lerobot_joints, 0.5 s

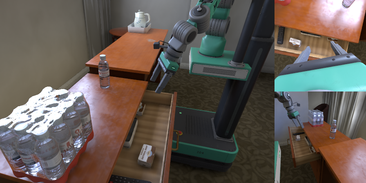R joints -71 15 28 85 25 40 26, 345 453 832, 36 3 -93, 41 -90 13, 84. Torso joints 446. Camera 268 1168 1228, 19 -83 -52, -97 -24 3
{"j1.pos": -70.6, "j2.pos": 15.4, "j3.pos": 28.4, "j4.pos": 84.5, "j5.pos": 25.3, "j6.pos": 40.2, "j7.pos": 26.2, "grip.pos": 76, "t1.pos": 446.2}

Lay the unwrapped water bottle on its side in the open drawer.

{"j1.pos": -62.8, "j2.pos": 6.4, "j3.pos": 37.2, "j4.pos": 97.3, "j5.pos": 28.2, "j6.pos": 8.4, "j7.pos": 27.2, "grip.pos": 76, "t1.pos": 446.2}
